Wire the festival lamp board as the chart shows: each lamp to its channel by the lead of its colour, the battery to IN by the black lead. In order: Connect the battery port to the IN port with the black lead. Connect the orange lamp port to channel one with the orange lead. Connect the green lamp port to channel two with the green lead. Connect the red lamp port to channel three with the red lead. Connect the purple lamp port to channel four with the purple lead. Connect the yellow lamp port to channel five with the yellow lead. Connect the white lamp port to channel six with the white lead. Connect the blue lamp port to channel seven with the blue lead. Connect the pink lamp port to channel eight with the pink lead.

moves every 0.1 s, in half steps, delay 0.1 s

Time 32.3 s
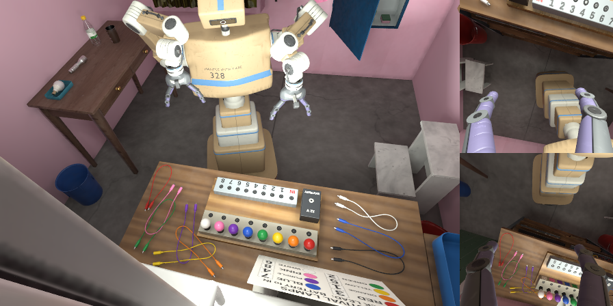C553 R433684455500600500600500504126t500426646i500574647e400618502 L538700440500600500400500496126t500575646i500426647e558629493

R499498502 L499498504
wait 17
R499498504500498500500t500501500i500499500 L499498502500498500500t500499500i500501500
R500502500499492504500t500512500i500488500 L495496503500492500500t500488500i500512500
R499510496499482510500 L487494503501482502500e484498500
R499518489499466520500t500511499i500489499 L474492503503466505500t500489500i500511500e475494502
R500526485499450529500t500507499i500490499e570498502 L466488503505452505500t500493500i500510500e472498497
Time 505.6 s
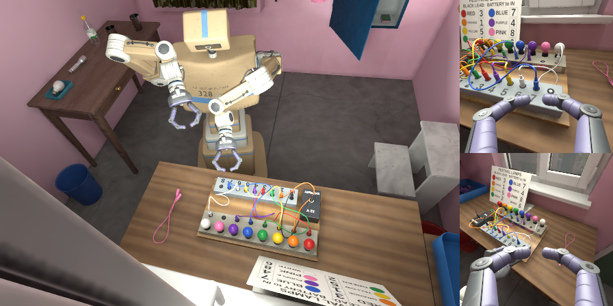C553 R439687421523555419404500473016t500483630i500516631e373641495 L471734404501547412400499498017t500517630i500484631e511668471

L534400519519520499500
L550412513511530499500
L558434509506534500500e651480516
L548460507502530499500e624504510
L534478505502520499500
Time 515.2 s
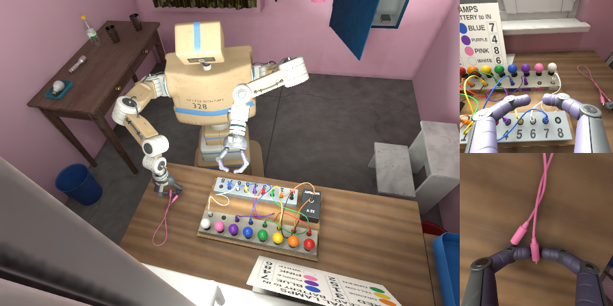C553 R404762393500600497400500499016t500483630i500516630e377677442 L476715386479555419403500525017t500517630i500484631e539658455

hold
hold
hold
Rt500505500i500495500
hold
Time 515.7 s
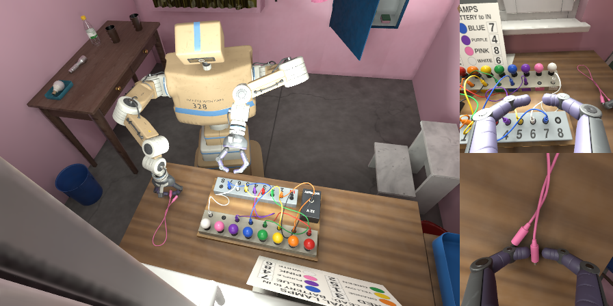C553 R404762393499600497400499498016t500483630i500516630e378677442 L476715386479555419403500525017t500517630i500484631e539658455

hold
Rt500499500i500499500
Rt500505496i500489494
Rt500512492i500480486
Rt500518488i500474480
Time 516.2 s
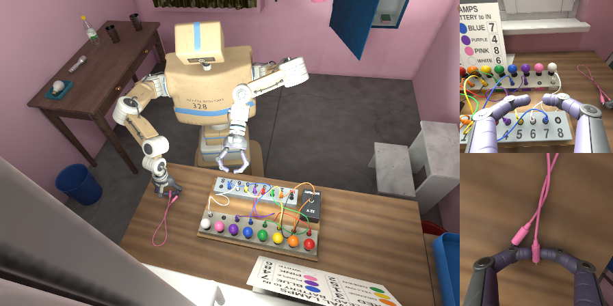C553 R404763393499600497400499499007t500487629i500511630e378677442 L476715386479555419403500525017t500517630i500484631e539658455

Rt500517489
Rt500517489i500475482
hold
hold
hold
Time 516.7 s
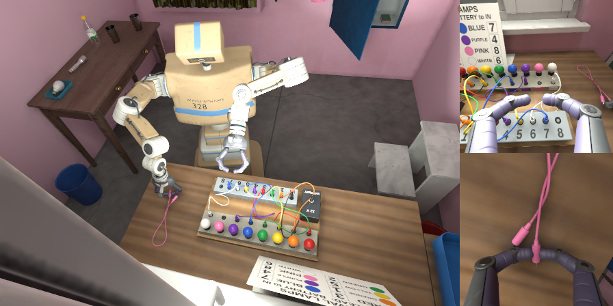C553 R404763393499600497400499499005t500489629i500510629e378677442 L476715386479555419403500525017t500517630i500484631e539658455

R501490502 Lt500495500i500505500
R501478502
R499452504 Li500505500
R499426504 Lt500497500i500505500
R507396498494500498500 Lt500497500i500505500
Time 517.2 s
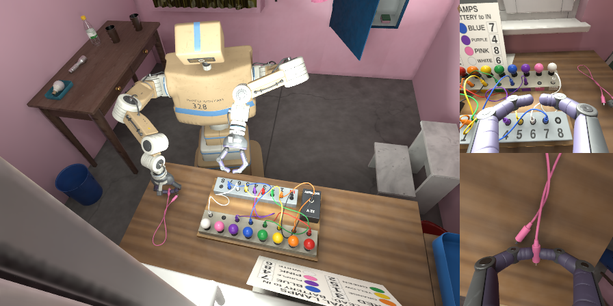C553 R404754393499600497400499498005t500489629i500510629e379672444 L475715386479555419403500525006t500512630i500489631e539658455

R519378493488500497500 Lt500497500i500505500
R533372486479500492500 Lt500496500i500505500
R545376479468502489500 Lt500496500i500504500
R552378475457502489500 L495494505t500496500
R557376474451502489500 L488488513t500498498i500504497
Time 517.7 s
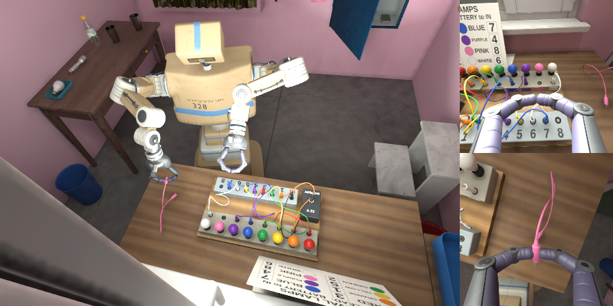C553 R413723387506597474400505499005t500489629i500510629e380657453 L475715386479555419403499525000t500507631i500494632e539657455

R556372476447502488500 L470476527i500505497
R549370480447502488500 L454462541t500498498
R543366487447502490500 L439452552t500498499
R535364495447502490500 L436450555
R531362500448502492500 L448460546
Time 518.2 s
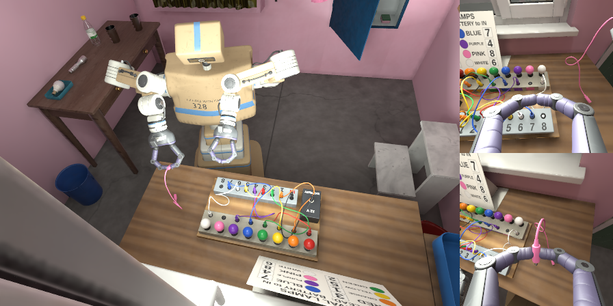C553 R424693381512578438401512497005t500489629i500510629e378648462 L465708394478555419403499525000t500508630i500495631e531652458

R524360504452500495500e502464548 L467472531
R523360508453498498500e507466550 L486486515498500499500t500498499
R522360512455498498500 Li500503498
R525364513458496501500 Lt500499499
R532364513458494503500
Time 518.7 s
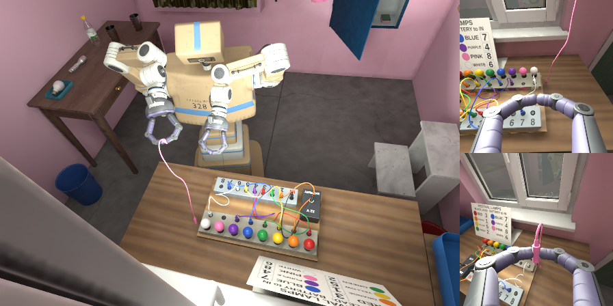C553 R431654382515543411401512490005t500489629i500510629e380638476 L459703399479554419403500525000t500508630i500495631e524648462

R544370508460492504500e530492512
R555376502460490504500e539498502
R568396495464486505500e545508487
R575414491465486505500e545516477
R562444492474488503500e536516474
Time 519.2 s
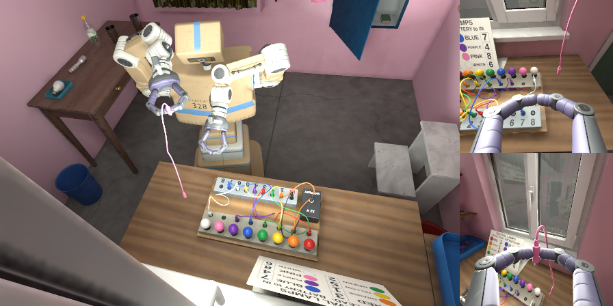C553 R446625381523514404403503477005t500489629i500510629e390638477 L459703399479554419403500525000t500508630i500495630e524648462

R543468495483492502500
R521486497 Lt500499499
hold
hold
hold
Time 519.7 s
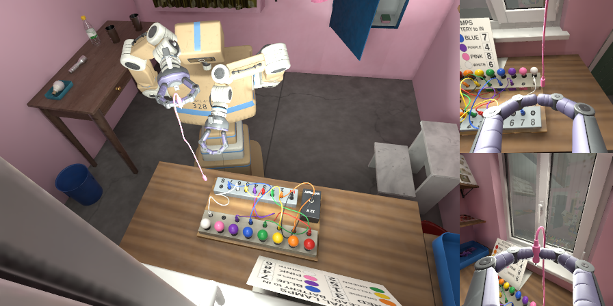C553 R451621380526507404403500474005t500489629i500510629e393639476 L459703399479554419403500525000t500508630i500495630e524648462

hold
Li500502499
L498498501
hold
hold
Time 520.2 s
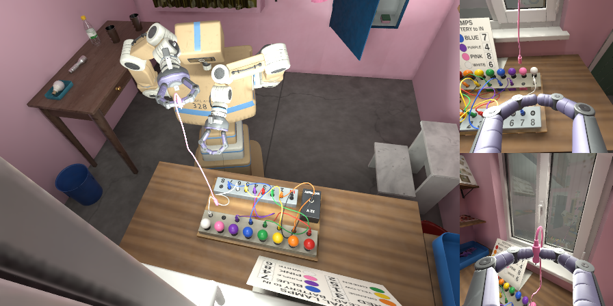C553 R451621380526507404403500474005t500489629i500510629e393639476 L459703399479554419403500525000t500508630i500495630e524648462

L499496502
hold
hold
hold
Lt500499499
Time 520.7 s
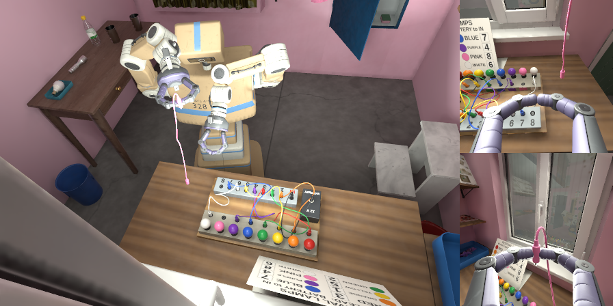C553 R451621380526507404403500474005t500489629i500510629e393639476 L459703399479554419403500525000t500508630i500495630e523648462

hold
hold
hold
hold
hold
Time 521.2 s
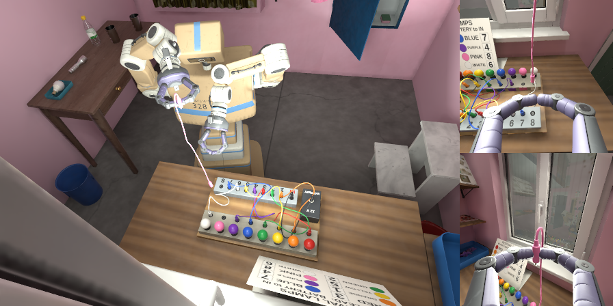C553 R451621380526507404403500474005t500489629i500510629e393639476 L459703399479554419403500525000t500509630i500495630e523648462

hold
hold
hold
hold
hold
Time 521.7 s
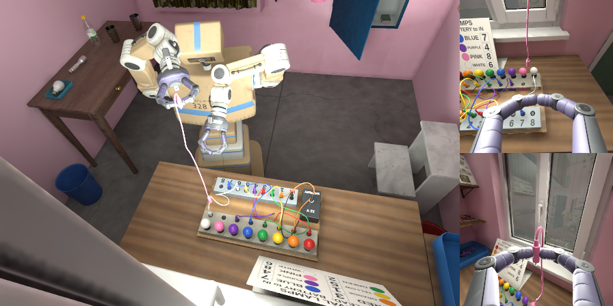C553 R451621380526507404404500474005t500489629i500510629e393639476 L459703399479554419403500525000t500509630i500495630e523648462

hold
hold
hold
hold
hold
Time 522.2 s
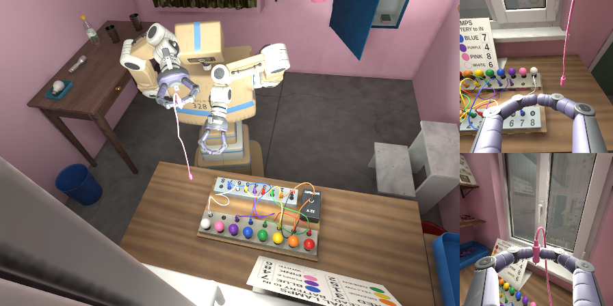C553 R451621380526507404403500474005t500489629i500510629e393639476 L459703399479554419403500525000t500509630i500495630e523648462

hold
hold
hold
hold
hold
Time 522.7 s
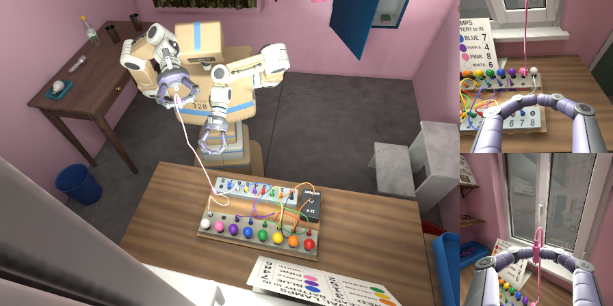C553 R451621380526507404403500474005t500489629i500510629e393639476 L459703399479554419403500525000t500509630i500495630e523648462

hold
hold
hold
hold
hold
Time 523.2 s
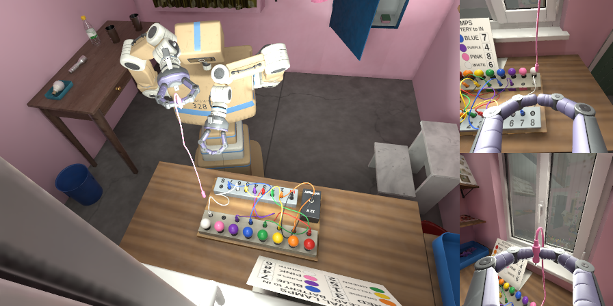C553 R451621380526507404403500474005t500489629i500510629e393639476 L459703399479554419403500525000t500509630i500495630e523648462

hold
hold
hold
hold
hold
